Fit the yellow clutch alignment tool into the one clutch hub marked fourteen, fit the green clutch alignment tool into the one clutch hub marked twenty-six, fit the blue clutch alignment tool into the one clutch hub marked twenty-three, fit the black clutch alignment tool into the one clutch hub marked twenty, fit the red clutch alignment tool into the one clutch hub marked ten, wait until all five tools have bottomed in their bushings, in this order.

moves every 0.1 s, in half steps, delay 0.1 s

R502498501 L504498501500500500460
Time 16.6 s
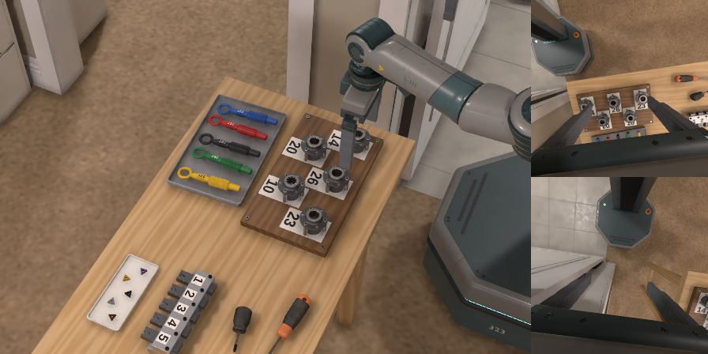C552 R617851657500600500456500410128e658812726 L549840536500600500456500410128e612763479

L489496503499500502460
L466496508501498502460
L434494517503498505460
L406494526504496507460
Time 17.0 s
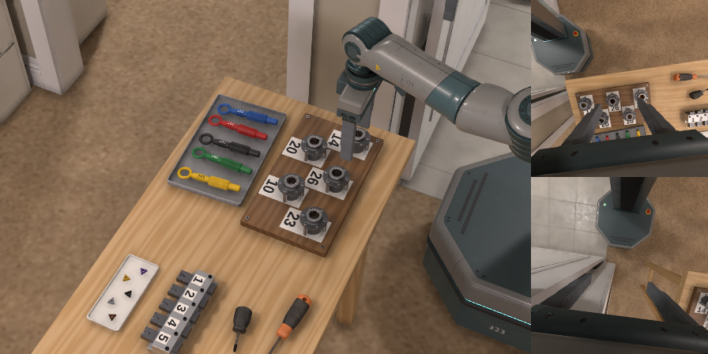C552 R617851656500600500456500410128e658812726 L542839538499600501457500410042e609765482

L386492530503496509477
L377490533503496509500
L371490532501496509500
L371490534501496509500
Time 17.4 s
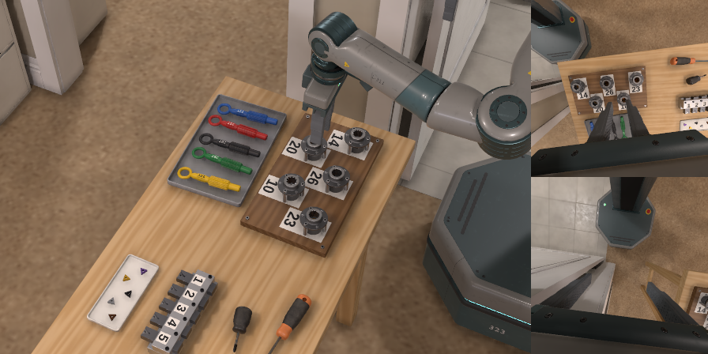C552 R617851656500600500456500410128e658812726 L524839542495600503459500409030e599775493

L371490534503496509500
L371490534503496509500
L369490533503496511500
L369490533501496511500
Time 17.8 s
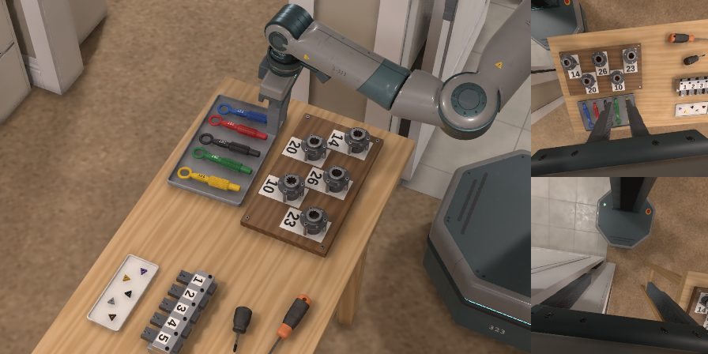C552 R617851656500600500456500410128e658812726 L499837548491599505461501408030e585779509

L369490533501496511500
L369490533503496511500
L376490531503496511500
L384492529503494511500
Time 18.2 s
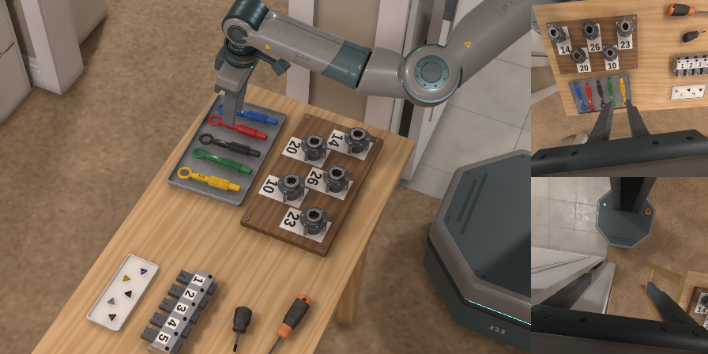C552 R617851657500600500456500410128e658812726 L478836554486599507463501407030e572777527

L405494523501496511500
L430498518500496508500
L457498510
hold
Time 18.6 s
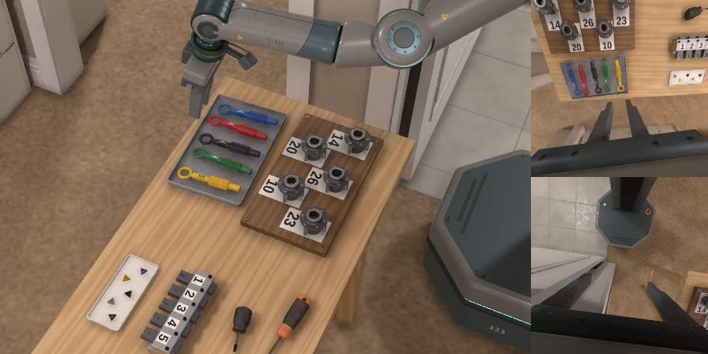C552 R617851657500600500456500410128e658812725 L466836557483598507465501406030e563770540

hold
L502500501
hold
L504498501
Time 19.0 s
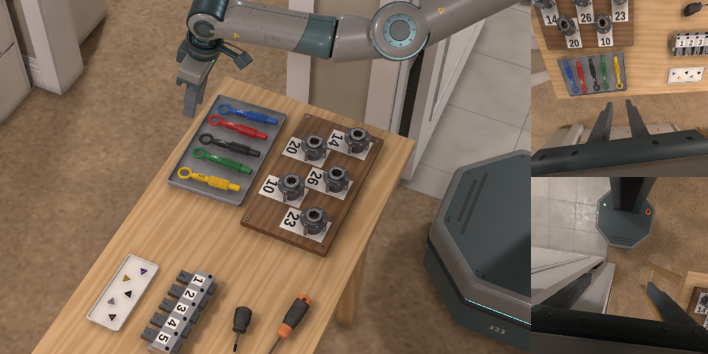C552 R617851656500600500456500410128e658812725 L465836557482598507465500406030e562770542

hold
hold
R504502501 L504500499
R504510501e499510502 L504508501e495508509
R504524501e499524502 L504522501e495520509
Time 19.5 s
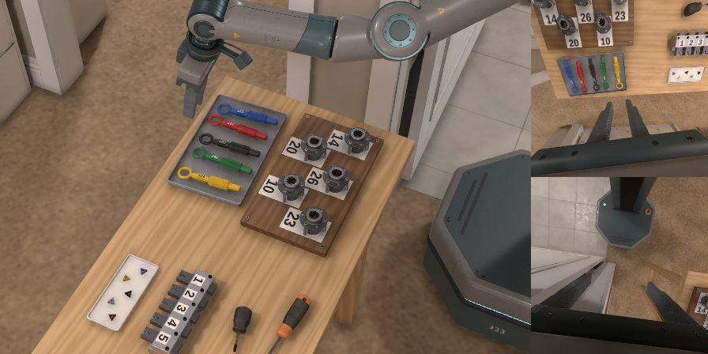C552 R617852656500600500456500410128e658812726 L465837557482598507465500406030e562770541

R502538501e498540499 L504536501e495536509
R502550501e500548500 L504548501e495546509
R502562501e502554501 L504560501e496552511
R504564501e504556501 L504562501e496554511
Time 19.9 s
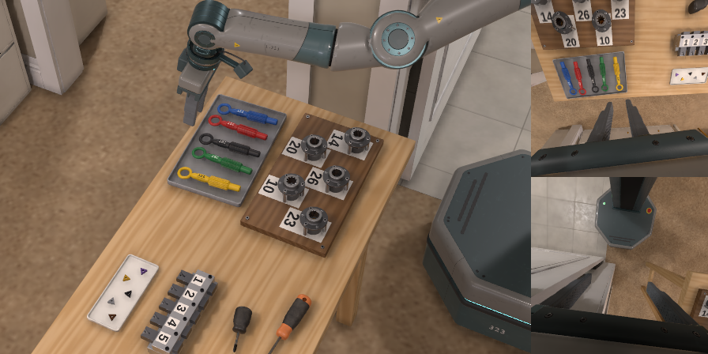C552 R617861656500600500456500410128e658820726 L465846557482598507465500406030e562778542

R504560501e502556501 L504558501e496554511
R504554501e500554500 L504552501e495552509
R502552501e498552501 L504550501e495550509
R502554501e498552501 L504550501e495550509
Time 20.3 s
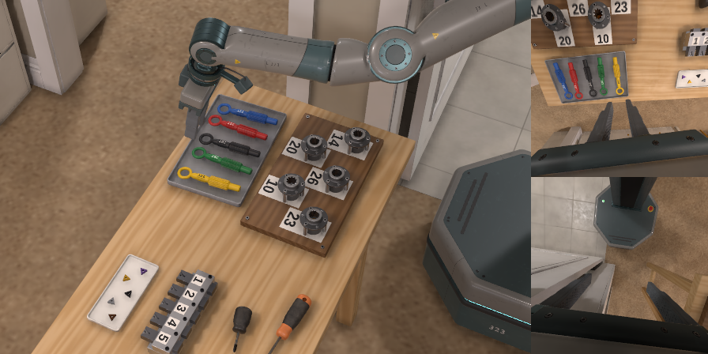C552 R617870656500600500456500410128e659829726 L465855557482598507465500406030e562787542

R501552502e498552501 L504548501e496550507
R501552502e498554499 L504550501e496552507
R502552501e498554499 L504550501e496552507
R502552501e498554499 L504552501e496552507
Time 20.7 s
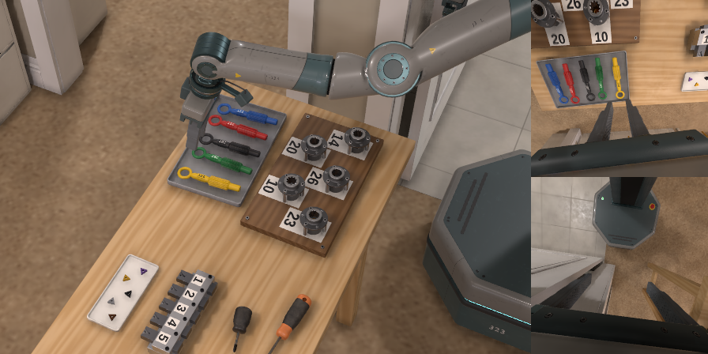C552 R617880657500600500456500410128e659838726 L465865557482598507465500406030e562796542

R502552501e498554499 L504550501e496552507
R502554501e498554499 L504550501e496552507
R502554501e498554499 L504550501e495552509
R504554501e498554499 L504552501e495552509
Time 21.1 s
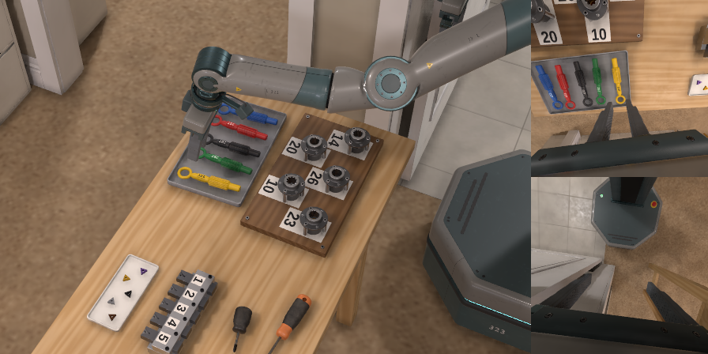C552 R617888657500600500456500410128e658847726 L465873557482598507465500406030e562805542

R504554501e500554500 L504552501e495552509
R504552501e498554499 L504550501e496552507
R502544501e494552500 L504542501e496550505
R502530501e492540500 L504528499e497538503
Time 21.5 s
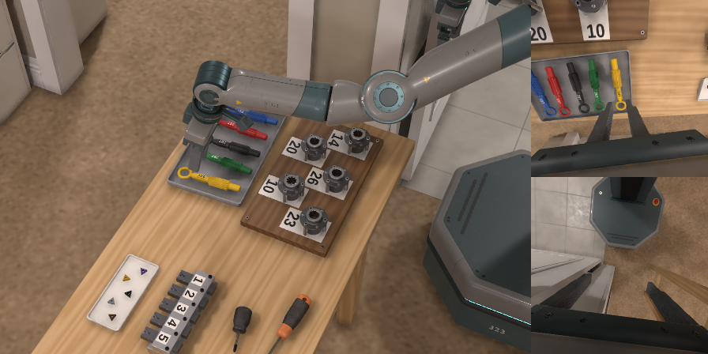C552 R617898657500600500456500410128e658856726 L465883557482598507465500406030e562814542

hold
L504502501
hold
hold
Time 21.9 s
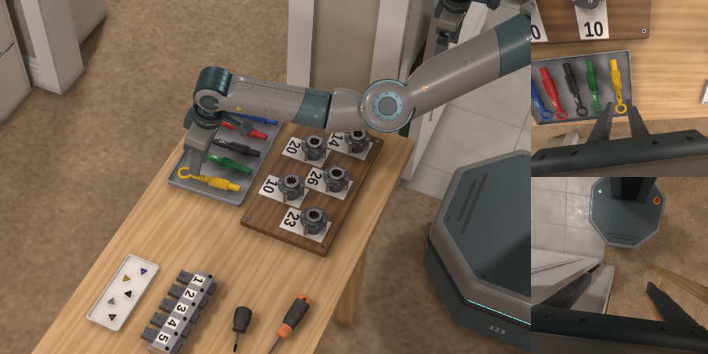C552 R617898657500600500456500410128e658859726 L465883557482598507465500406030e562817541

hold
hold
R502500501
L504510499501500502500
L502532499503500505500
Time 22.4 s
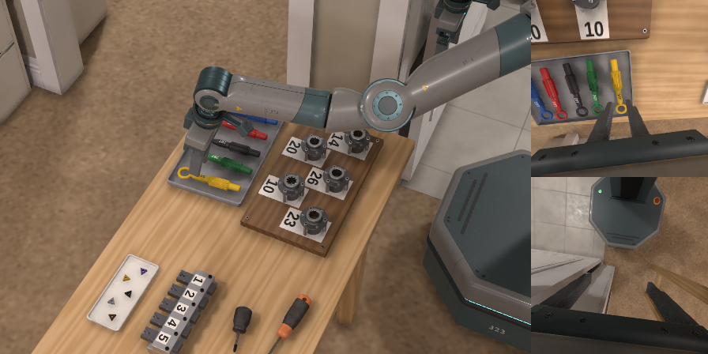C552 R617899657500600500456500410128e658859726 L465884557482598507465500406030e562818542

L503550497502500507500
L502554499
L502542501
hold
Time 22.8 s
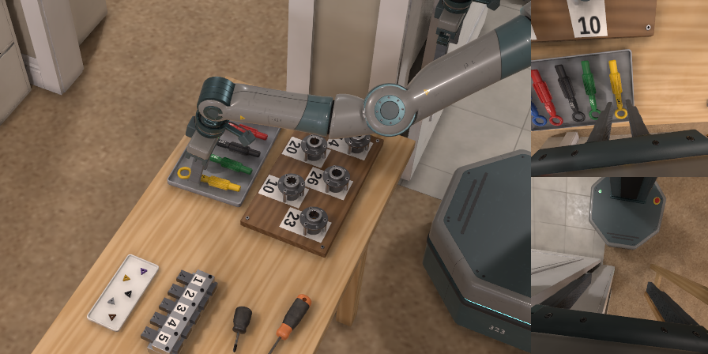C552 R617899657500600500456500410128e658859726 L465893556479598508465500406030e564821542

hold
hold
L504496501499500502470
hold
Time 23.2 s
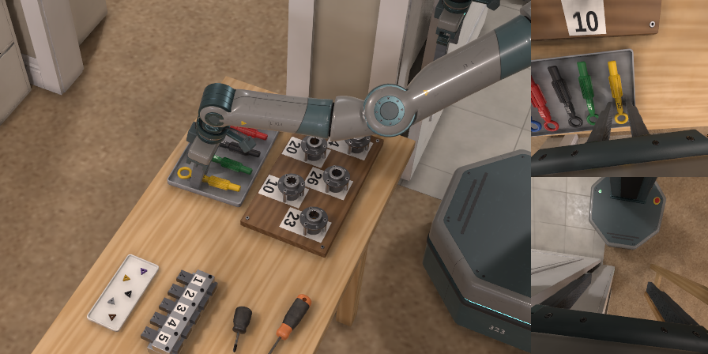C552 R617899657500600500456500410128e658859726 L465894556479597508465500406028e564822542

hold
hold
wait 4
L506494500
hold
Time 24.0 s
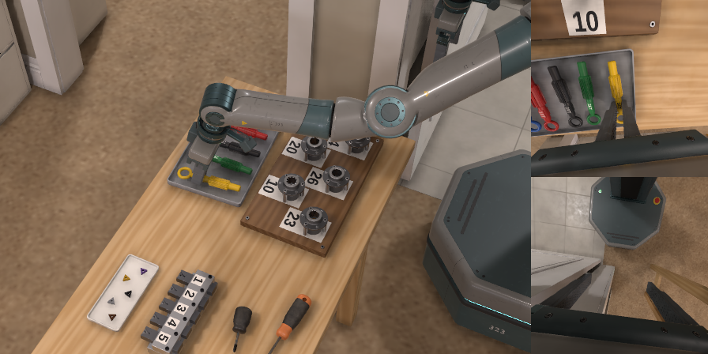C552 R617899657500600500456500410128e658859726 L465894556479597508465500406012e564822542

hold
hold
L508472502503502503500
L513446504506502508500
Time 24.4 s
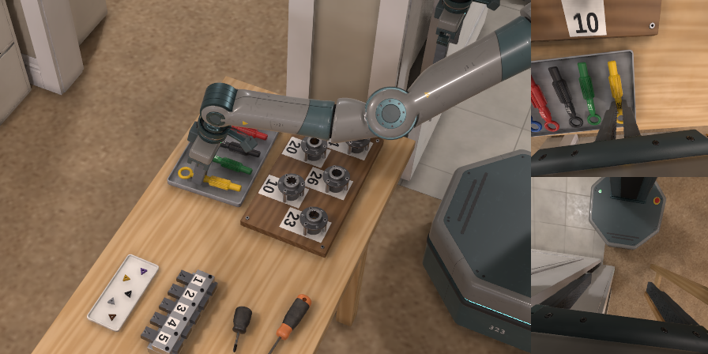C552 R617899657500600500456500410128e658859726 L465892557478597508465500406012e565823541

L524424505511504518500
L535416509515506526500
L550412513522508532500
L564410517524508537500
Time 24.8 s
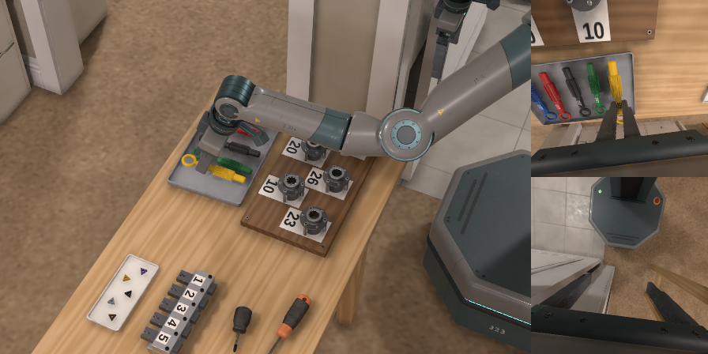C552 R617899656500600500456500410128e658859726 L471879558464592517462502407012e574827525

L577412521526508539500
L585418522526508539500e610506375
L590426526524510539500e610494381
L592434526524510537500
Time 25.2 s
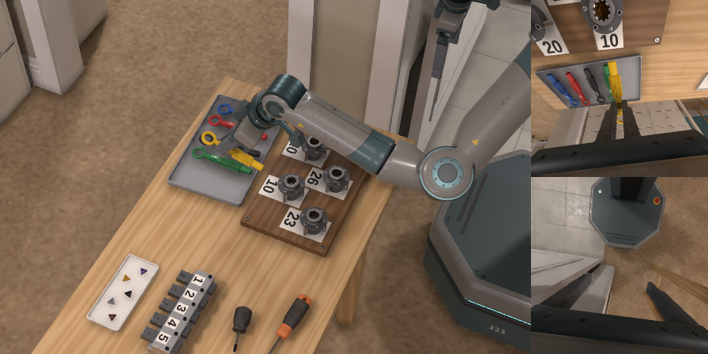C552 R617899657500600500456500410128e658859726 L484866561446578530457505410012e592829503

L594442529522510536500e611516423
L598446530524510537500e622550451
L602448529524510539500e633570470
L609450527525510541500
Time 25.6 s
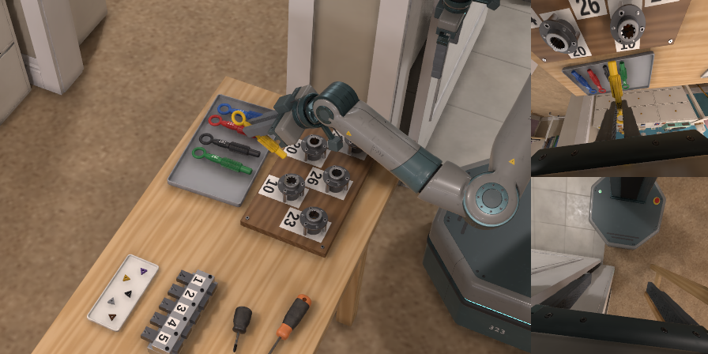C552 R617899657500600500456500410128e658859726 L500857566433561543451507413012e612835492

L611450526526508544500
L616452525526508544500
L618454526526508544500
L620458526526508546500
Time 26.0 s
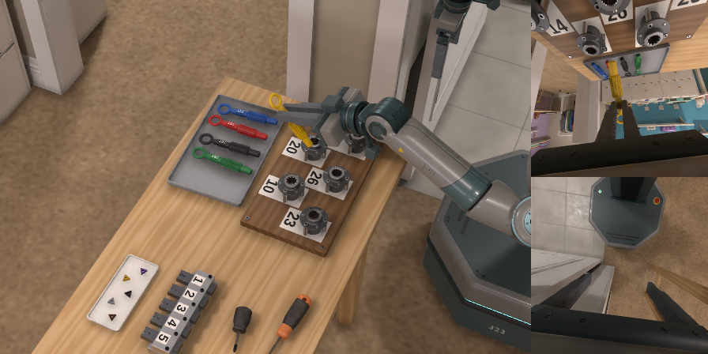C552 R617899656500600500456500410128e658859726 L517851570425540553446508416012e637846491

L619462528526508546500
L621468529526508546500
L621472529526508546500
L615482527526508544500
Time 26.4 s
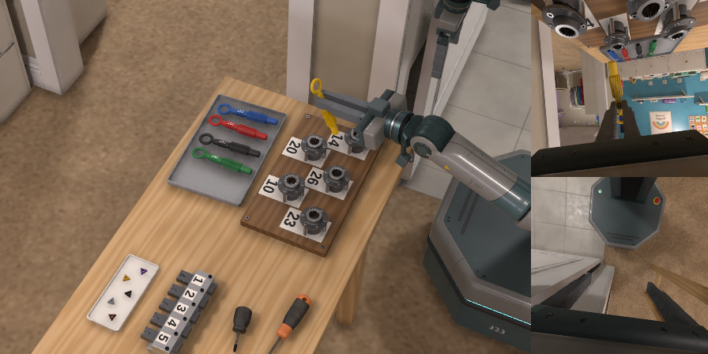C552 R617899657500600500456500410128e658859726 L536845574421512560440505420012e662850492

L606492522526508544500
L585512516525508541500
L565530512522508536500
L543542509517506528500
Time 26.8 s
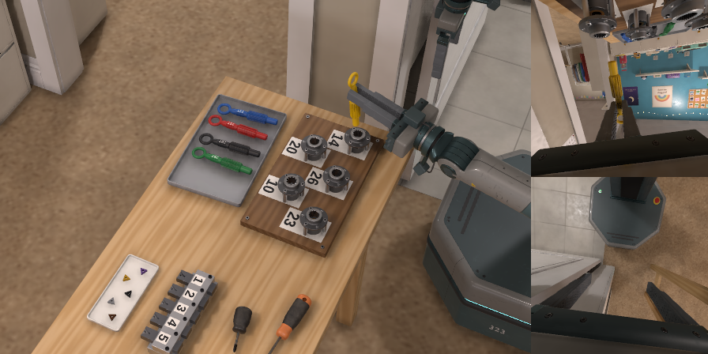C552 R617899657500600500456500410128e658859726 L552847578424482563436501423012e666837482

L525546506
L513534504
L508520502
hold
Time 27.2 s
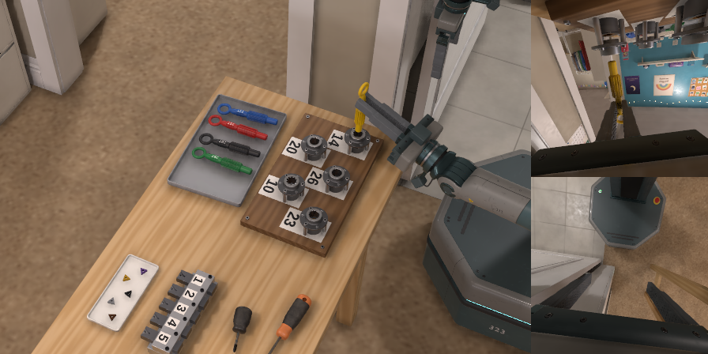C552 R617899657500600500456500410128e658859726 L554853578426477563435500424012e663838482

hold
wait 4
L500496500
hold
hold
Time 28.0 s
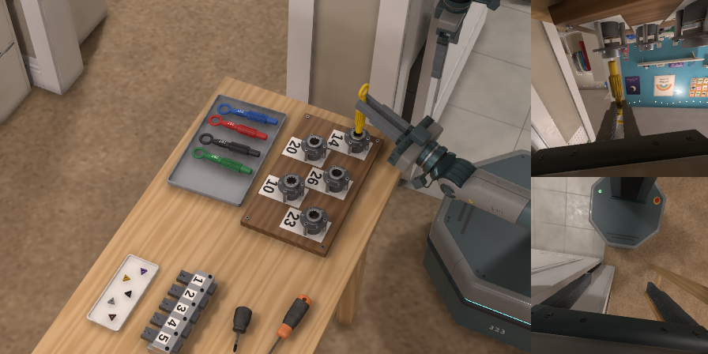C552 R617899657500600500456500410128e658859726 L554853578426477563435500424012e663838482

L501498502
hold
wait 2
L502502501
L502506499
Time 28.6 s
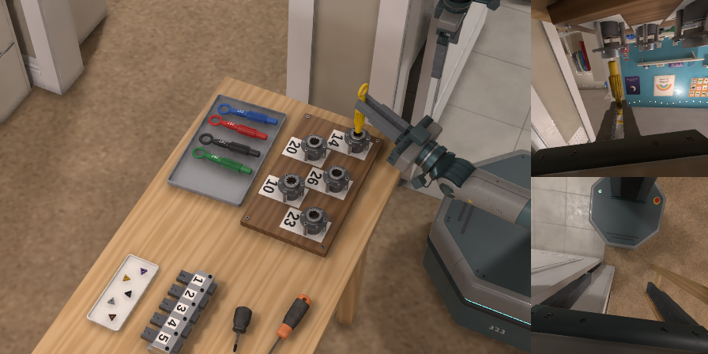C552 R617899657500600500456500410128e658859726 L554853578426477563435500424012e663838483

L502510499
L502512499
L502512501
L504512501
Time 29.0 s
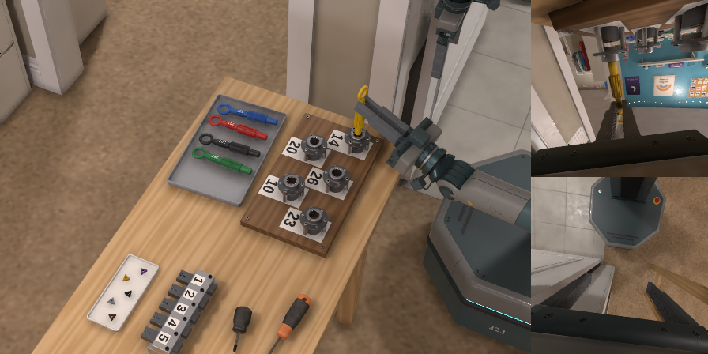C552 R617899657500600500456500410128e658859726 L554855578426477563435500424012e662839483

L504512501
L504512501
L502512501
L502512501
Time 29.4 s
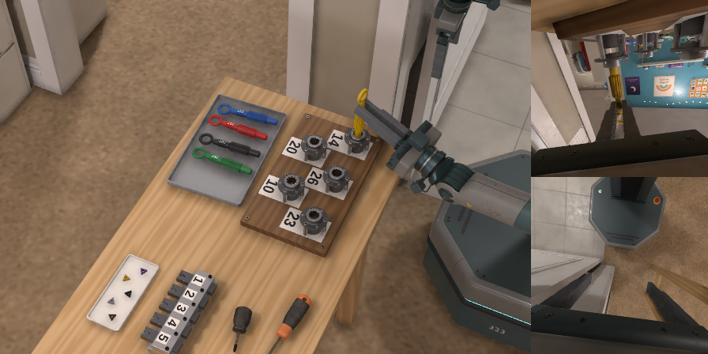C552 R617899657500600500456500410128e658859726 L554858578426477563435500424012e662839483

L502512501
L502514501
L502514501
L504514501
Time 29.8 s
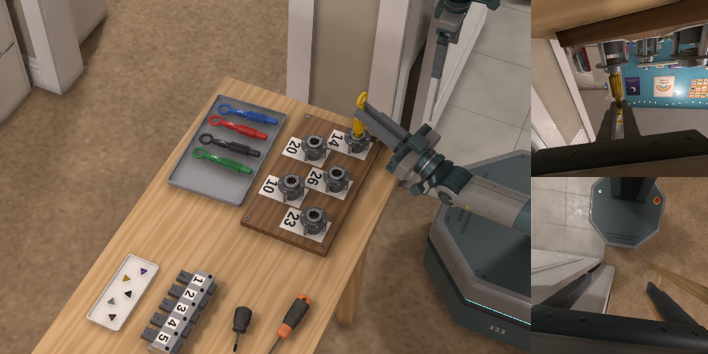C552 R617899657500600500456500410128e658859726 L554860578426477563435500424012e661840484

L504512501
L504512501
L502512501
L502512501
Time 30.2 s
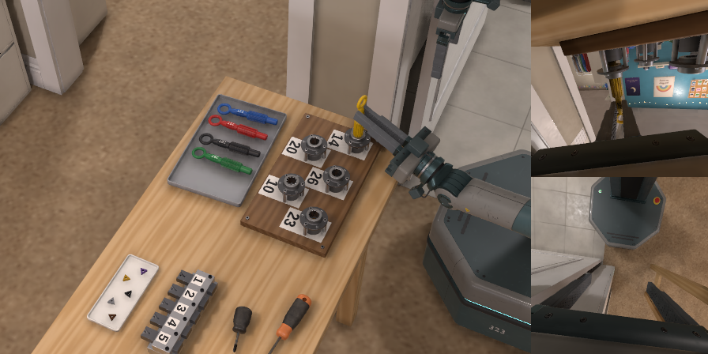C552 R617899657500600500456500410128e658859726 L554862578426477563435500424012e661841484

L502512501
L502512501
L502512501
L502512501
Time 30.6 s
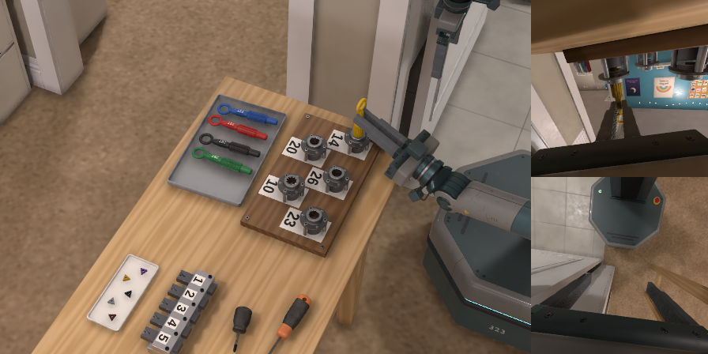C552 R617899657500600500456500410128e658859726 L554865578426477563435500424012e660842485

L502510501
L502504501
L502498501
hold
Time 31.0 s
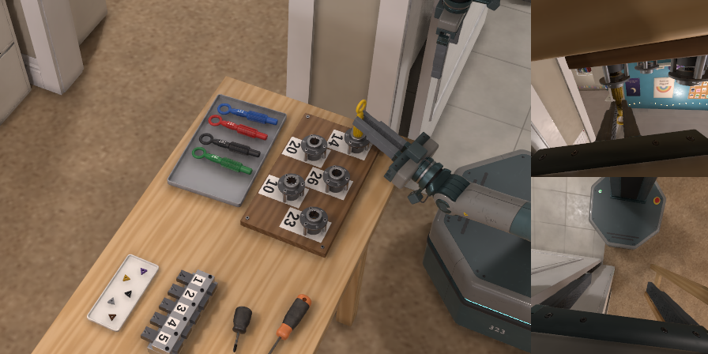C552 R617899657500600500456500410128e658859726 L554866578426477563435500424012e660842486

hold
hold
L502496501500500500540
hold
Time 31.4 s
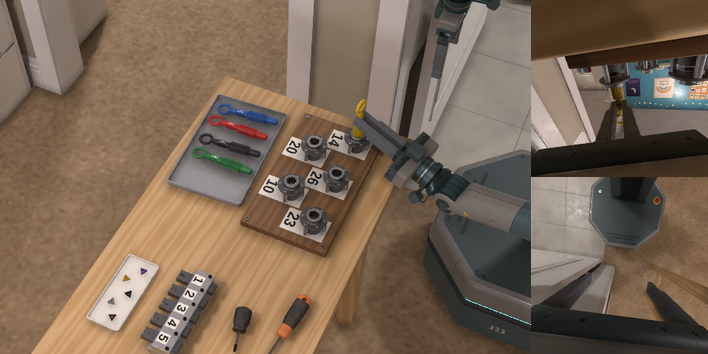C552 R617899657500600500456500410128e658859726 L554866578426477563435500424014e660842485

hold
hold
L502492501498500499500
L502476501495496494500
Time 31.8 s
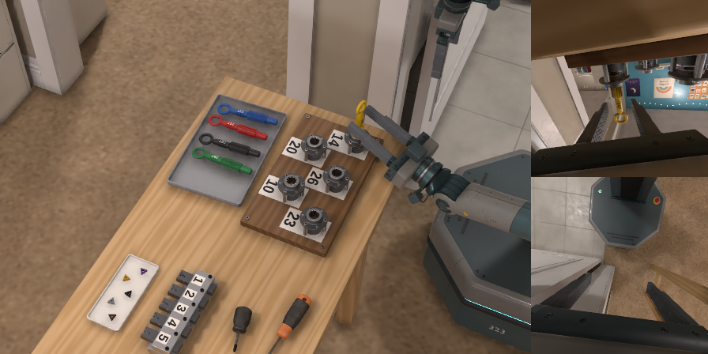C552 R617899657500600500456500410128e658859726 L554866578426477563435500424052e660842485

L500458500491492487500
L498442501487488479500
L496436501485484474500e597532540
L491436501485486473500
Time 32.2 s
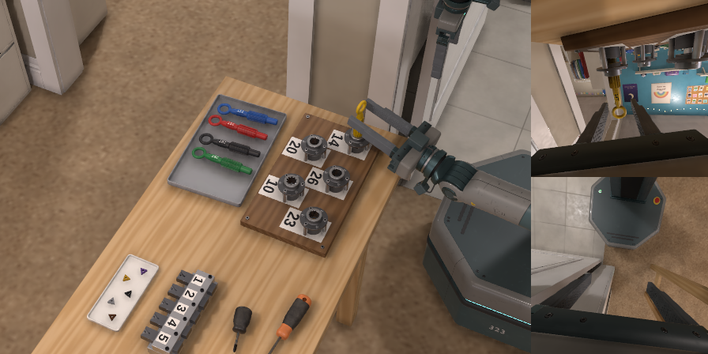C552 R617899657500600500456500410128e658859726 L552857578420491559441502419052e670843487

L489442501485486473500e601610629
L485450502485488474500e565622650
L470460497484486470500e506614638
L450466493481484465500e434594605
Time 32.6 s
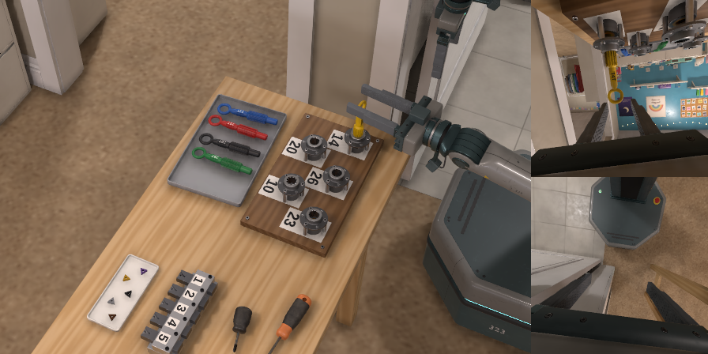C552 R617899657500600500456500410128e658859726 L549849578416509553447504415052e683860508

L428478490481482459500e371574572
L410488487480480456500
L400502486481482454500
L395512487481484454478
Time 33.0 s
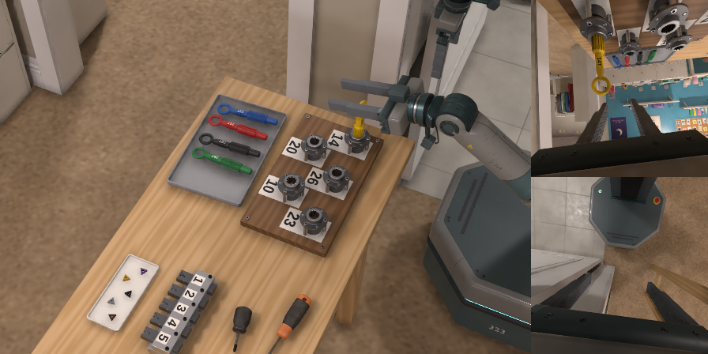C552 R617899657500600500456500410128e657859726 L534848577417535543457506410052e658870517

L395520487481486454500
L397524489481488454500
L397528489481492452500
L399532490479494452500e320432508
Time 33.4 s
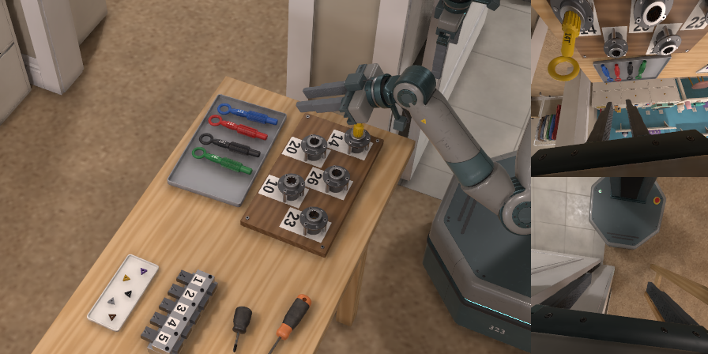C552 R617899657500600500456500410128e658859726 L518852575425557534464507407030e626865517

L399536490479498452500e332426516
L400538490479500452500e345424528
L401540489481502452500e355422537
L403542489481504454500
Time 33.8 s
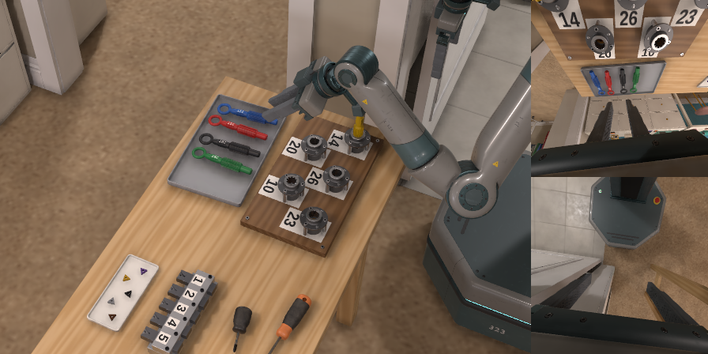C552 R617899657500600500456500410128e658859726 L500859573443579525466506406030e599853521

L405546490480506456500
L408550493478508456500
L416554495479510458500
L424556496479510460500
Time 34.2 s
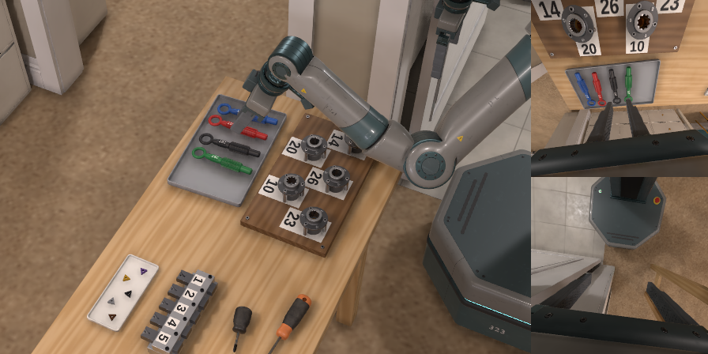C552 R617899657500600500456500410128e658859726 L484867572467593517463504407030e579839531

L436558497480510464500
L449558497480510469500
L463558499481510473500
L477556499485508481500
